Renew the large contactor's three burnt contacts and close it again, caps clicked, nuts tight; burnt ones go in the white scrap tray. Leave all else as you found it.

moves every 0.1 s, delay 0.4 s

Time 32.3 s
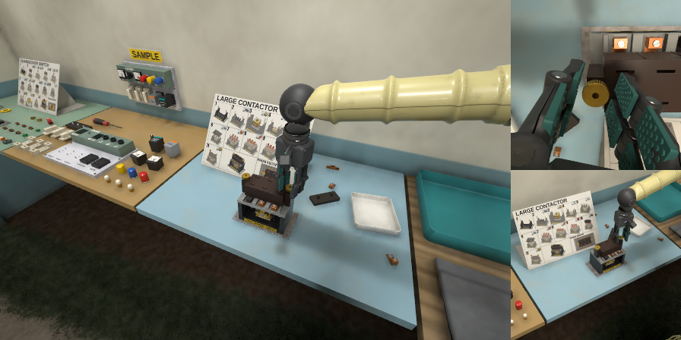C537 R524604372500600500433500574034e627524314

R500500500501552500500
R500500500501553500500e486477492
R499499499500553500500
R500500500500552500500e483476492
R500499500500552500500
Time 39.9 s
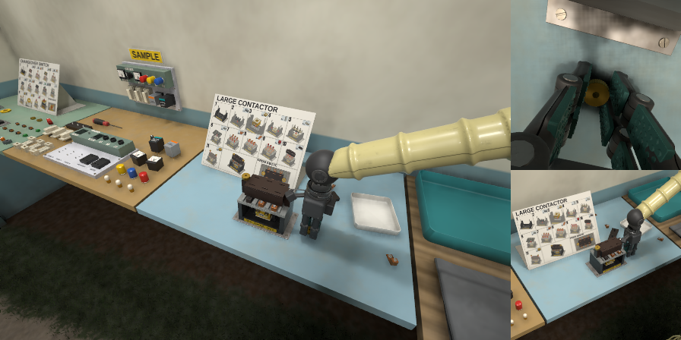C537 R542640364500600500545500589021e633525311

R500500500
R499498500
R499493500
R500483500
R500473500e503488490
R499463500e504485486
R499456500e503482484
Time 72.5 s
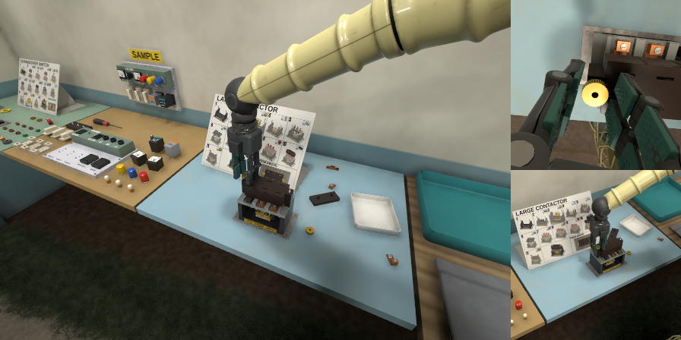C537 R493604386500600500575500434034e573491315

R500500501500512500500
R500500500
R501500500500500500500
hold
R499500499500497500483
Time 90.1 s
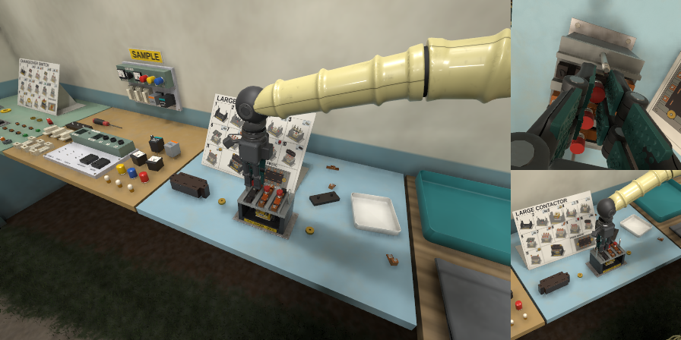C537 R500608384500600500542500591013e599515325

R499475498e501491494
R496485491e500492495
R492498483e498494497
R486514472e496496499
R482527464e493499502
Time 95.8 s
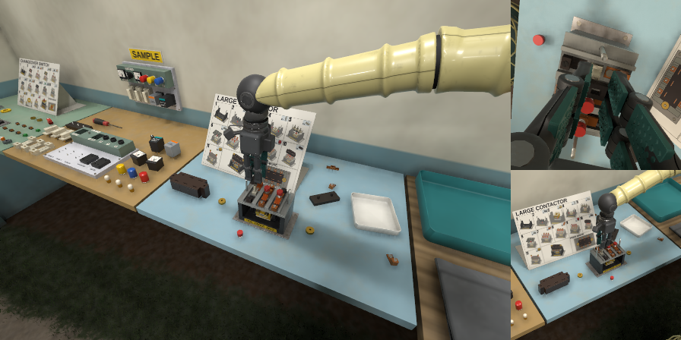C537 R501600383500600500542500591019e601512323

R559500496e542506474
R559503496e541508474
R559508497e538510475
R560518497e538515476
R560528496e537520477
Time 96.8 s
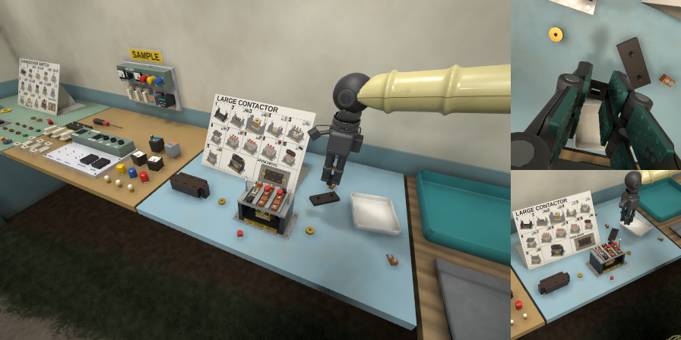C537 R558602381500600500542500591019e642519298

R531528498500500499500e514516490
R517516499
R506507499
hold
hold
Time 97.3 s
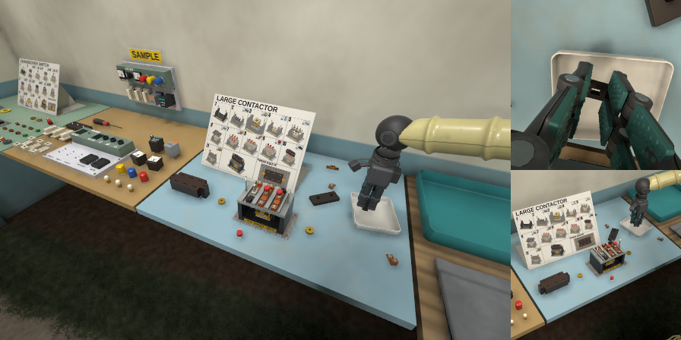C537 R588626379499600500542500591019e658533287

hold
hold
R501500501
R501502501
R500507501
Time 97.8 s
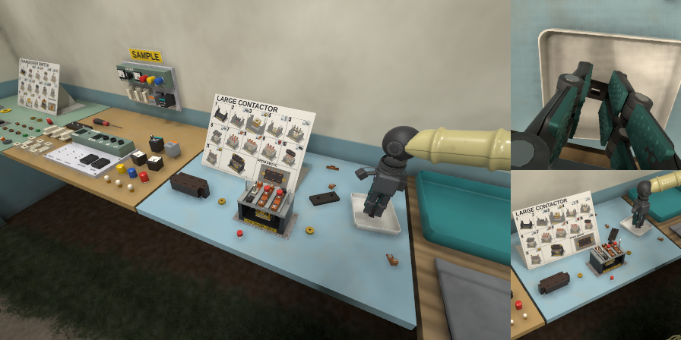C537 R593631378500600500542500591019e660536286

R500511500
R500512500
R499512500
R499508500
R499504500
hold
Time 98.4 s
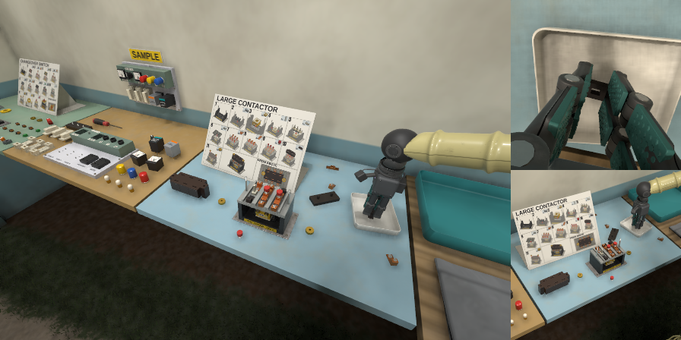C537 R593634379500600500542500591019e660537286

R500501500
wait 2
R500500500500500500510
hold
R500497500
R499492500e502500497
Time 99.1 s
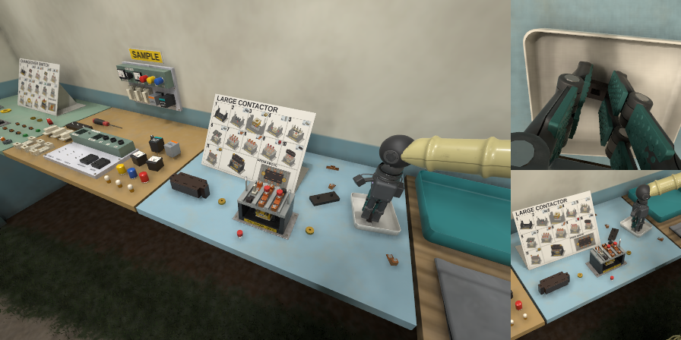C537 R593637379500600500542500591019e660538288

R499482500e501497496
R498472499e500490494
R490461500500500501500e497484494
R480455500500500502500e494481497
R467452499501500503500e489478501
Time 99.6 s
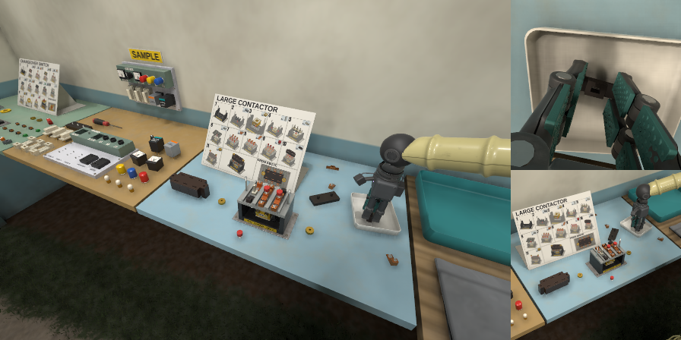C537 R593636379500600500542500591029e660538287

R454451499501500504500e485477506
R445450499502500504500e481477510
R442450499502500505500e479476511
R441452498502500505500e478476511
R442454498502500505500e476477512
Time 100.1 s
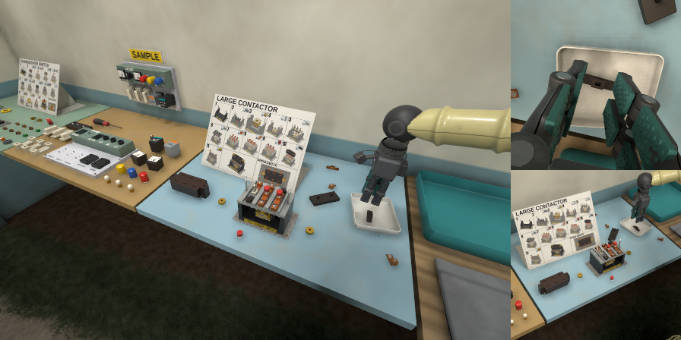C537 R585615379497600501542500591029e657529285

R440461498502500506500e475480514
R440470499502500506500e475484516
R442484499502500505500e475489519
R443496499502500505500e474493521
R442508498502500506500e474497523
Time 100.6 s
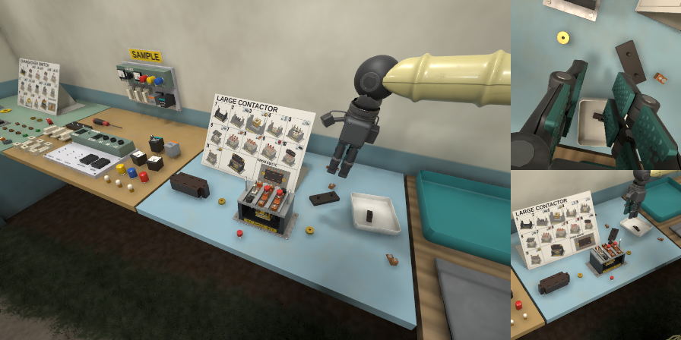C537 R554588378489599505542500591029e645515291

R441518498502500506500e473501525
R442529499503500506500e472505528
R446538499503500505500e471509529
R456543499502500505500
R468543499
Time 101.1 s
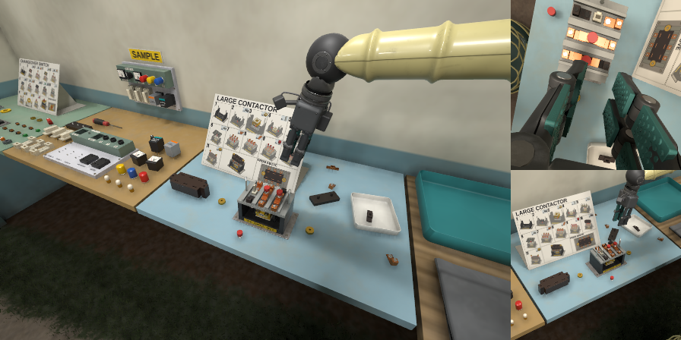C537 R522581376480598509542500591029e630509302

R482536499501500502500
R493528499e497512510
R499518500e502511506
R501509501e502505502
Re501500500
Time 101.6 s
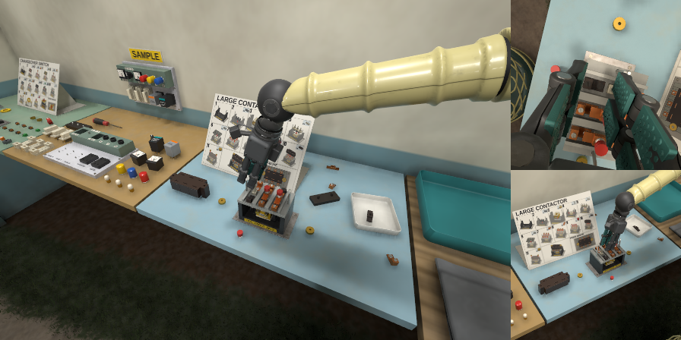C537 R496600375473596512542501591029e614512316

hold
hold
hold
hold
R499501500500499500493
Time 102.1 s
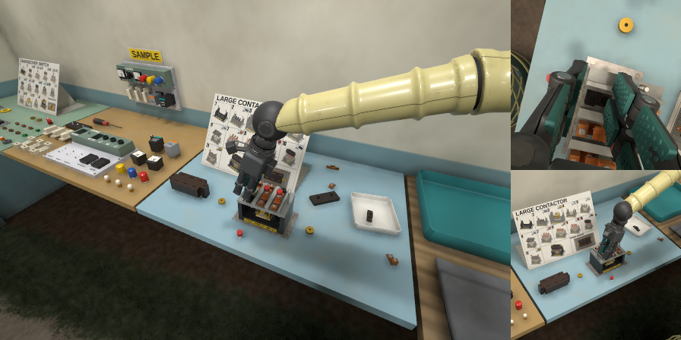C537 R494608375472595512542500591029e613516319

R499503501
R499506501501500500500
R500509500
R500511499
R500511500
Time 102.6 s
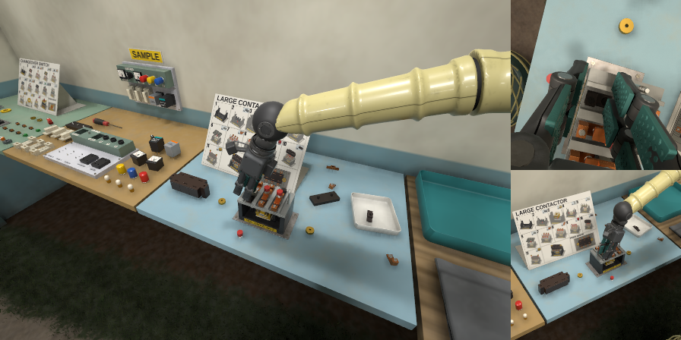C537 R494609375472595512541500591023e613516319

R500508500
hold
R499500500
R499500500
hold
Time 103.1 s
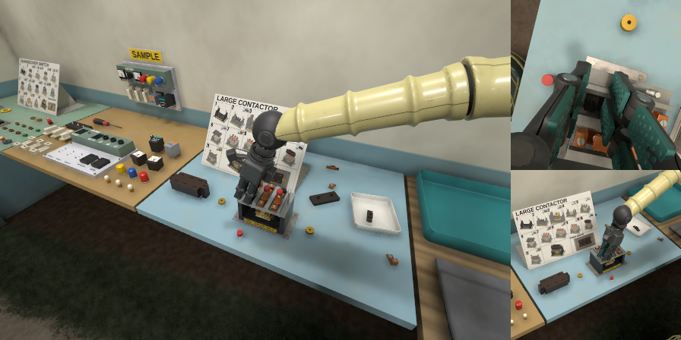C537 R494614375472595513541500591022e612517320

hold
R500500500500500500485
R500500500
hold
hold
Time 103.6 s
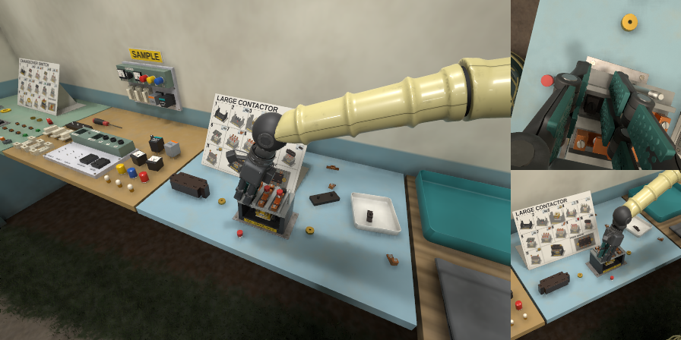C537 R493615375472595513541500591022e612517321

hold
R500498500
R500494500
R500486500e505499497
R500478499499500500500
R501471500
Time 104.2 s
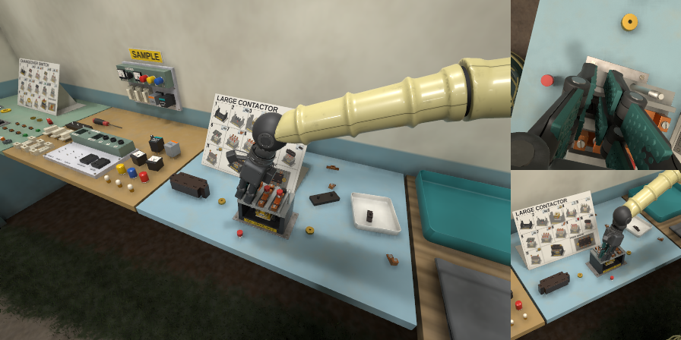C537 R493615375472595513541500591011e612517321

R503465500
R510466499500499500500e513491486
R521471499e521498485
R535480499500498501500e531503480
R546489497e538507476
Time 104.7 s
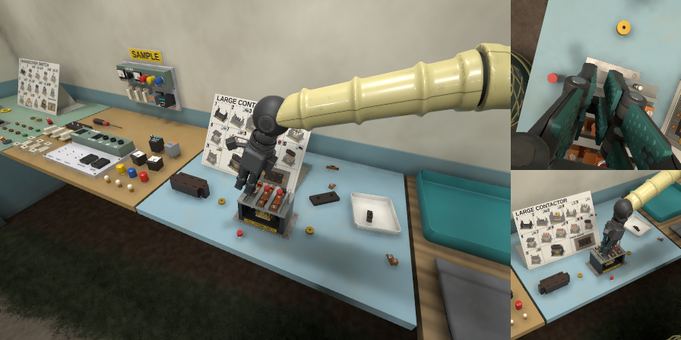C537 R494603375472595513541500591011e613515318

R553495496500497500500e542512474
R555498497499497499500e541514474
R556501497499497499500e539515472
R555502497499497499500e537515471
R555501497500497499500e535516470
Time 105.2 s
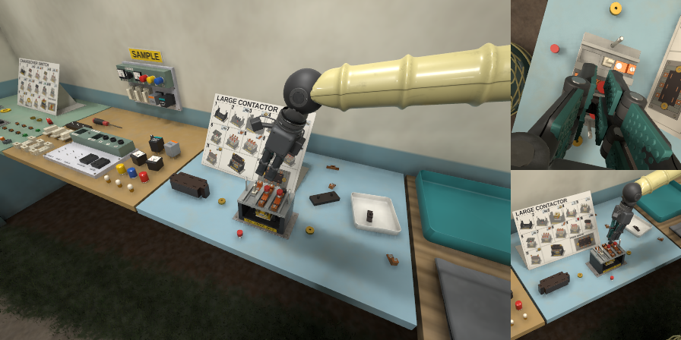C537 R511592374470595513539500592011e627514308

R556502497500497499500e533516469
R556507497499498500500e531519470
R556513498499498500500e530522471
R556523498500497499500e528524472
R556533497500497499500e526527473
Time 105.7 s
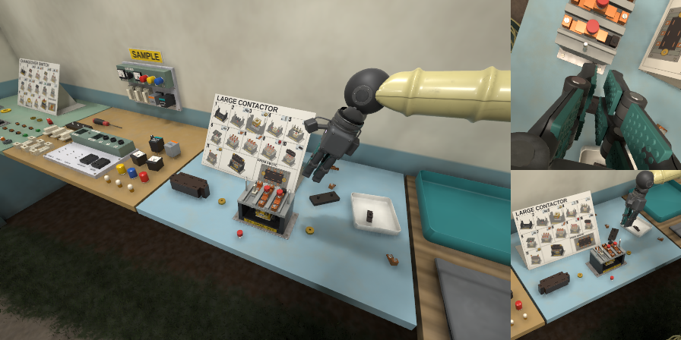C537 R542592373470595511533500594011e649522292

R555540497500497499500e524529474
R556545497500497499500e522530475
R554545497500498499500e519528477
R549542497500498499500e515525480
R538534497500498499500
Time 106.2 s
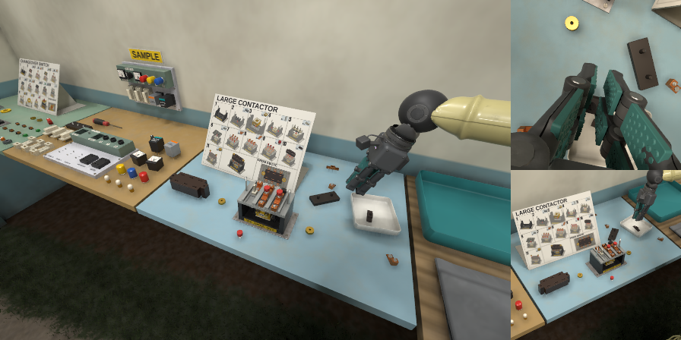C537 R573604372469595509528500596011e665535276

R526524498
R513514499
R504505500500499500500
hold
hold
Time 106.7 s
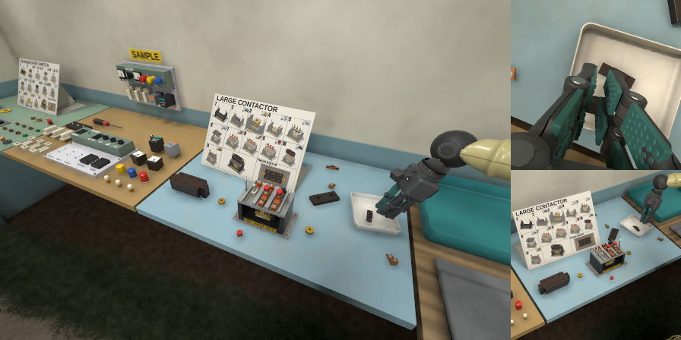C537 R599626370469595507524500597011e675550264

hold
hold
R499496500500497499500
R499493500500491499500
R498494501500478500500e497502510
R498497502500465500500e494505519
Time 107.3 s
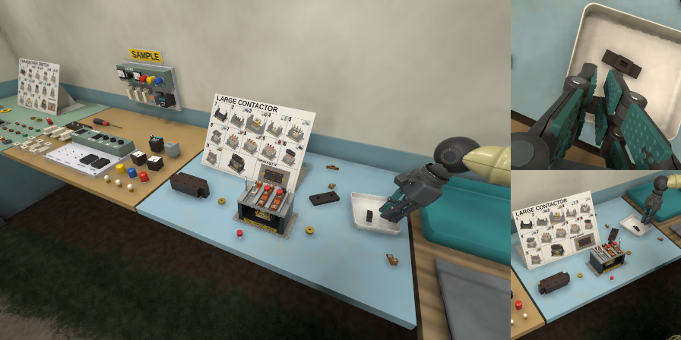C537 R602629370469595507523500597011e676552262

R499500502499456500500
R499500502499452500500e489503528
R498500501500450499500
R498500501500449499500e486502529
R499500502499453499500
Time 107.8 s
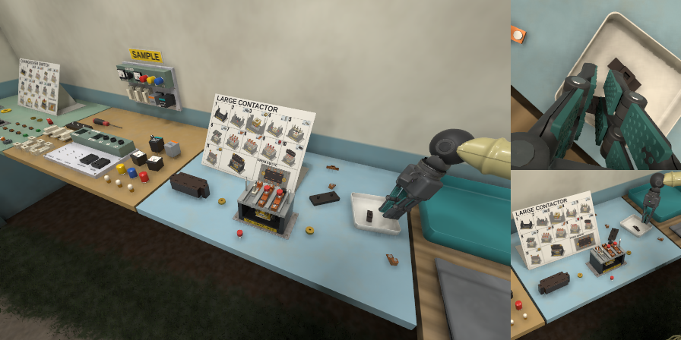C537 R601626370469595495483500598011e674552267

R499502502499458500500e488501522
R500502501500471500500
R500504500500484499500
R500503500
R499501501500498500500
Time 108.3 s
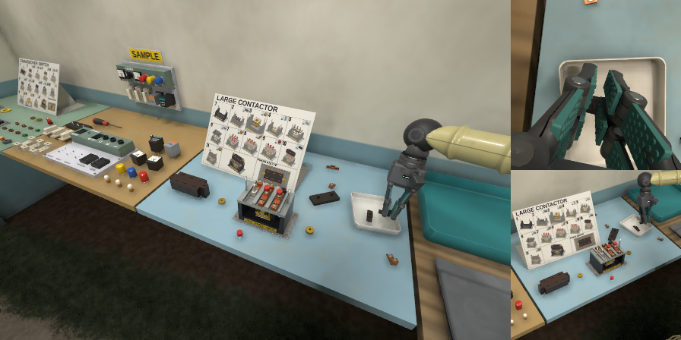C537 R601627371486595472411500545011e667553282

R499500500
hold
hold
R501501501
R502502501501501501500
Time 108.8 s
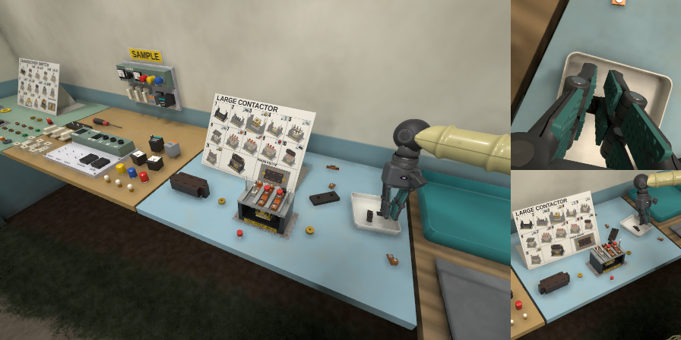C537 R601628372493595470403501524011e665553287

R502507500
R501511500
R499513500e500508503
R499513500e500508503
R500509500e500506502
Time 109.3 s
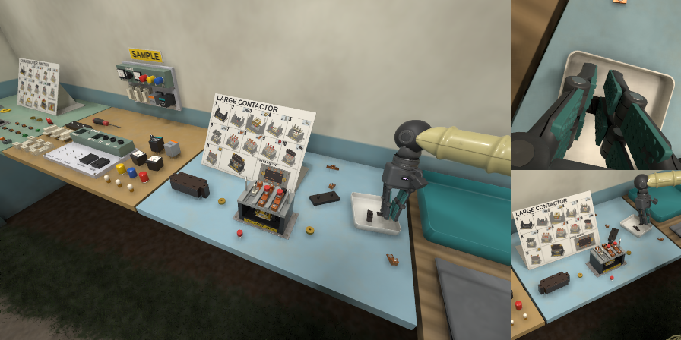C537 R602629372492595471403500525011e665554286

R500505500
hold
hold
R499501500500500499511
R499500500
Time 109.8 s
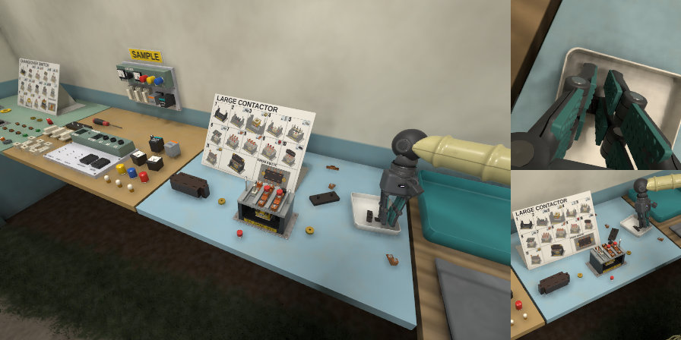C537 R602635372492595470403499525011e665557287

R499497500
R500493500
R500485500
R499478499
R497477495499504499500
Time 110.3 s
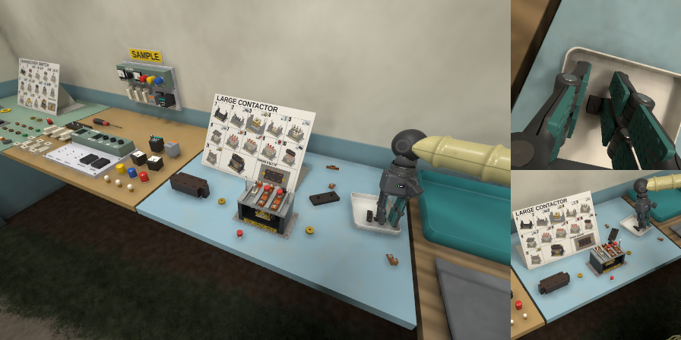C537 R602635372492595471403500525022e666557287

R496481490499511499500e505494489
R494489480500524500500e513499476
R492496470501535500500e519499463
R489499463500542501500e521501456
R487499460500547501500e523503447
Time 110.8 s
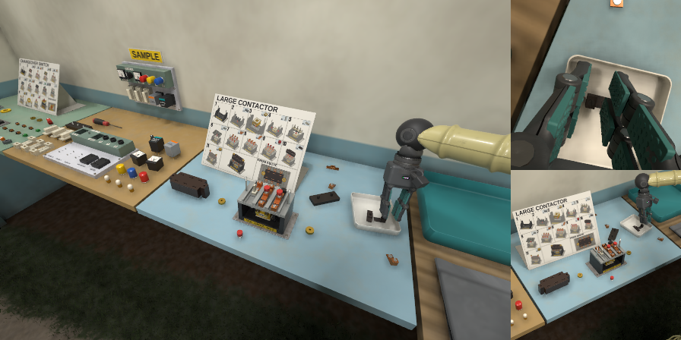C537 R602626370492595471405501530022e666553285

R488501460500547500500e521503445
R488503460500546501500e518504445
R490507467500539501500e514508454
R493513477500528501500
R495514487500517501500
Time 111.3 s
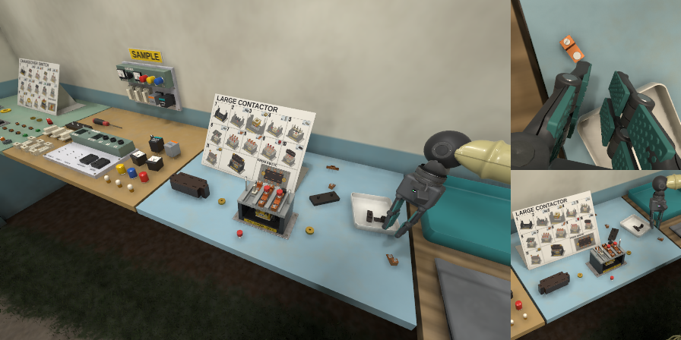C537 R596624352475596485449500586022e675553265

R498509494500507500500
R499504498
hold
hold
R500500500
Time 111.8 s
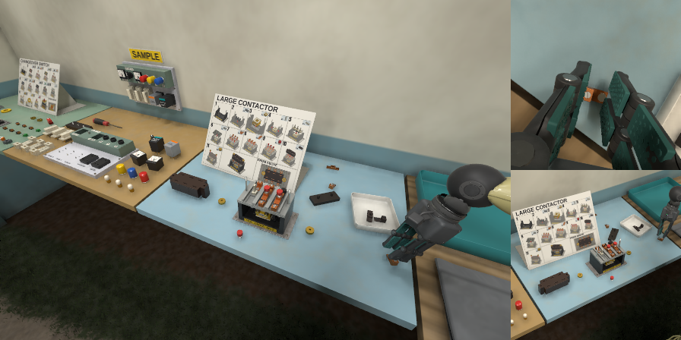C537 R592630339470595501502500600022e682556244

hold
R499500500500501500510
R497501499
R496503499499502501500
R496507499
R497511499500501500500
R498512499
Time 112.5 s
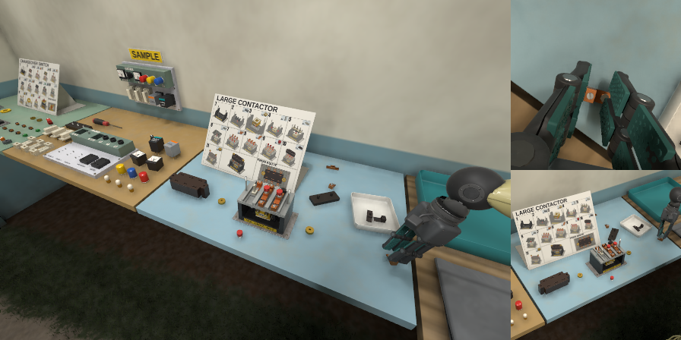C537 R592630339470595501503500600022e682556244

R499511499
R499507500
R500503500
R500502500
hold
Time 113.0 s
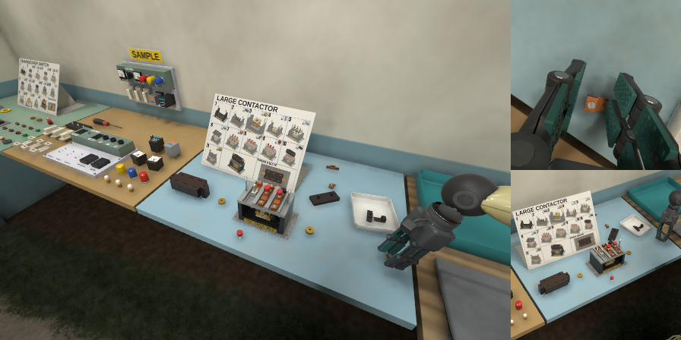C537 R591635338469595501505500600032e682557245

hold
R499501500499500500475
R499499500
R500497500
R499493500
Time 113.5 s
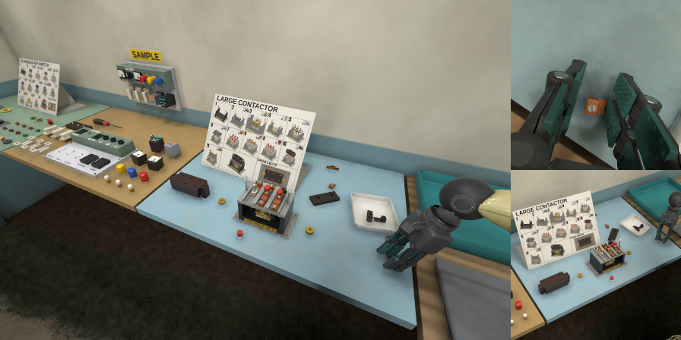C537 R591636338469595502505500600032e682558245

R494482502500501500500e499497502
R487471505500502500500
R474461510500503500500
R461453515500504500500
R452451519500505500500e481468539
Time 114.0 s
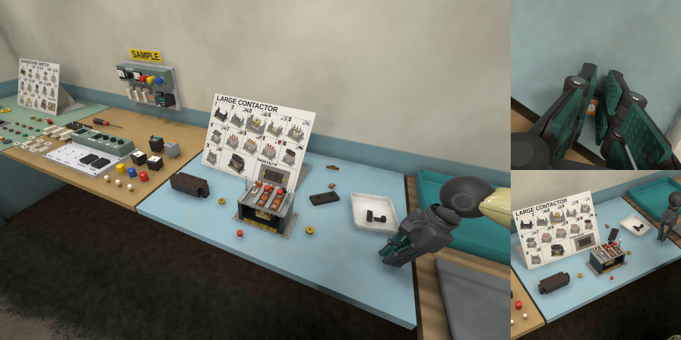C537 R591635338469595501505501600011e681557245

R447450521500506500500e477466542
R445451522500506501500e472463543
R445451522501506501500e469463541
R444455522501506501500e466463539
R445463521500506501500e463466538
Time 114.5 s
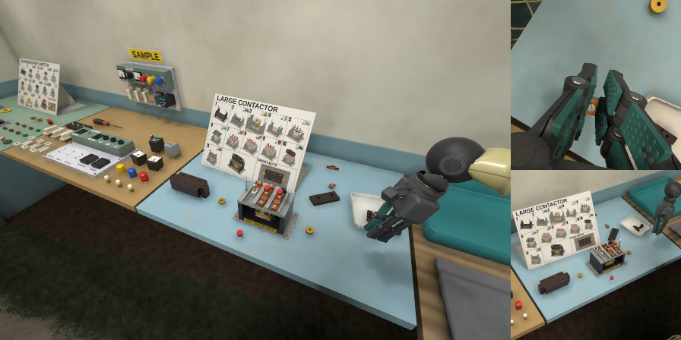C537 R574613345470595503512501599011e676545258

R445474521500506501500e462472538
R445485522501506501500e459476539
R445494522501506500500e458480538
R445500522501506500500e457483537
R445507522501506501500e455487537
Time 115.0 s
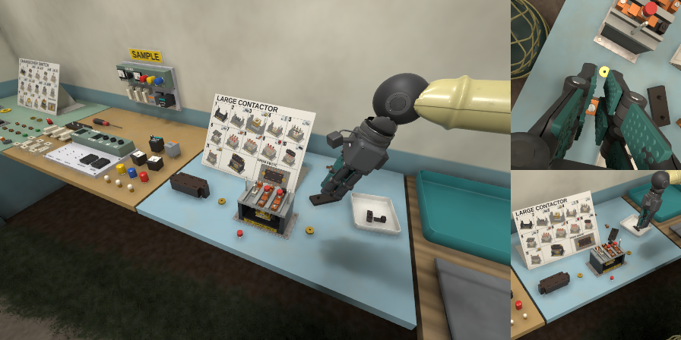C537 R544589356470595506523501597011e657524281

R446513521501506501500e455491536
R451524519501506500500e456497534
R458533517501505500500e460503531
R471540512501504501500e472509525
R484541507e484512519
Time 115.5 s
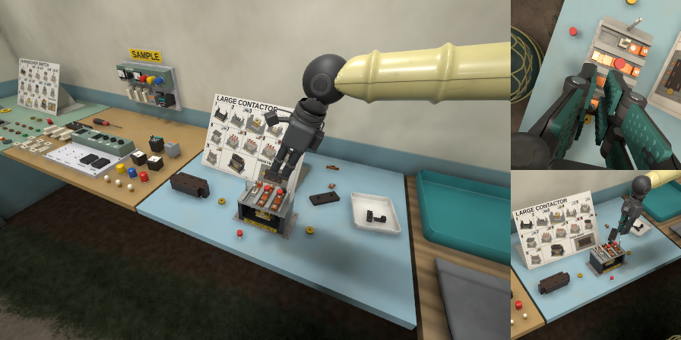C537 R514586368471595510534501594011e633513302

R495536503e492512513
R499529500e497510508
R501518500e500507504
R501508500e500503502
Re500500500
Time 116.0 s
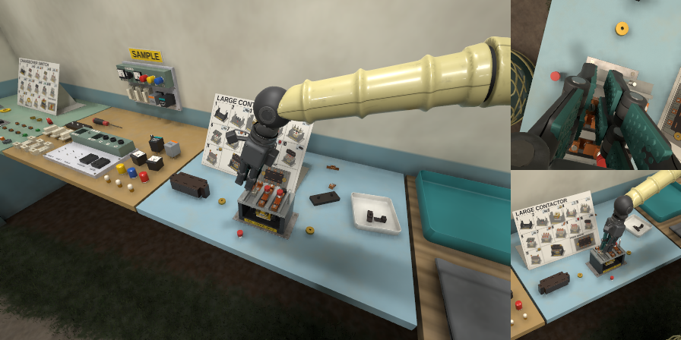C537 R494603376472595512542501591011e614515318

hold
hold
hold
hold
hold
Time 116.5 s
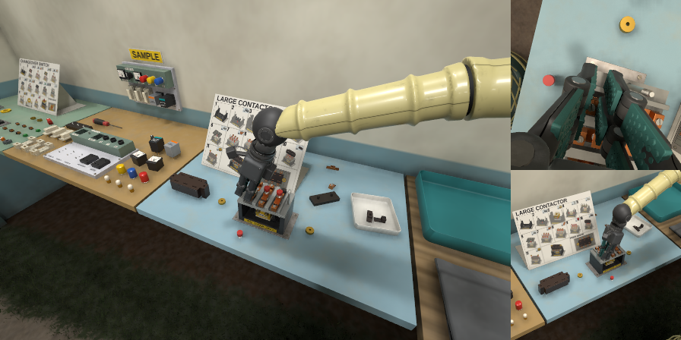C537 R493612376472595512542501591011e613518321

R501500500
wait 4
R499501499500501500500
R498501499
R498502499501501499500
R499502500
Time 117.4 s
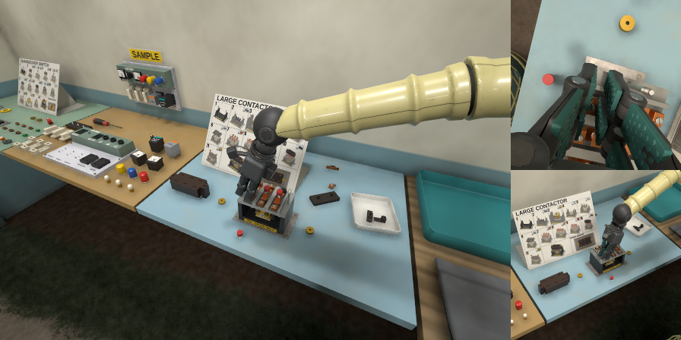C537 R494612376472595512542501591011e613518320

R500502500500500500500
R500502500
R500502500
R499502499
R499502499
